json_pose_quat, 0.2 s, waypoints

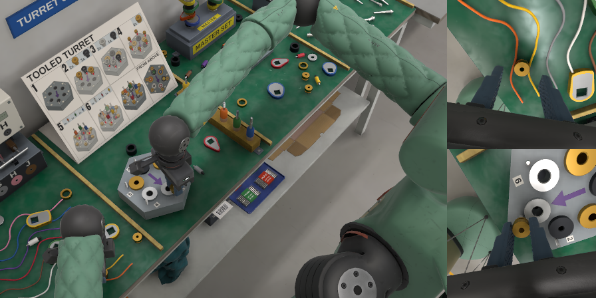R 540 274 99, 0 1 -100, 100 -8 0, 22. L 508 524 50, 0 0 -100, 84 -55 0, 49. Base. Camera -22 643 1198, 42 -40 -82, -67 -74 2
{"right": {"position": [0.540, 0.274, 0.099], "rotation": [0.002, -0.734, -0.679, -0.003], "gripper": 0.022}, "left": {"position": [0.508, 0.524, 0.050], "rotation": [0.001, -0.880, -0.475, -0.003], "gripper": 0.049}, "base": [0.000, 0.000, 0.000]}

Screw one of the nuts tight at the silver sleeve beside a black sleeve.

{"right": {"position": [0.540, 0.274, 0.092], "rotation": [0.002, -0.725, -0.689, -0.002], "gripper": 0.000}, "left": {"position": [0.509, 0.524, 0.050]}}
